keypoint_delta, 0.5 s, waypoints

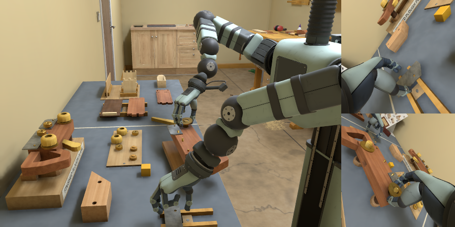R 52 393 910, -3 99 -13, -80 -10 -59, 34, tips 13 17 104, 20 64 105, 5 63 105, -8 34 52. L 8 452 549, 1 100 -1, 100 -1 8, 50, tips 12 -8 105, 20 -70 106, 6 -71 105, -9 -34 55. Base. Camera 1357, 0 37 93, 100 0 0

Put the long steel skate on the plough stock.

R500500500505502504495500497t500497500i500502500m500502500r500499501 L500526497496501500505501503t500498500i500503500m499503500r500500500 B500500500
